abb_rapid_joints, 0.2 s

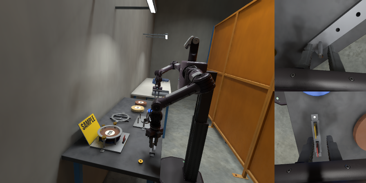R joints 109 75 -128 128 -71 -8 50, 337 -301 156, 0 0 -100, 100 0 0, 25. L joints 87 95 -121 100 -56 -5 48, 297 513 58, 0 0 -100, -71 -71 0, 30. Torso joints 864. Base. Camera 281 1320 624, 18 -95 -25, -98 -20 7
T_ROB_R: MoveAbsJ [108.9,74.8,-128.0,127.7,-71.2,-8.0,49.9], vmax, fine, tool0;
T_ROB_R: g_MoveTo 25.2;
T_ROB_L: MoveAbsJ [86.7,95.1,-121.5,99.6,-55.7,-5.2,47.8], vmax, fine, tool0;
T_ROB_L: g_MoveTo 30.0;
Set_torso [863.9];
Set_base [0.0,0.0,0.0];

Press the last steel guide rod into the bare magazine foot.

T_ROB_R: MoveAbsJ [108.9,74.8,-128.0,127.8,-71.2,-8.0,49.9], vmax, fine, tool0;
T_ROB_L: MoveAbsJ [86.1,94.7,-122.0,99.3,-54.5,-5.1,47.7], vmax, fine, tool0;
Set_base [0.0,0.1,0.0];
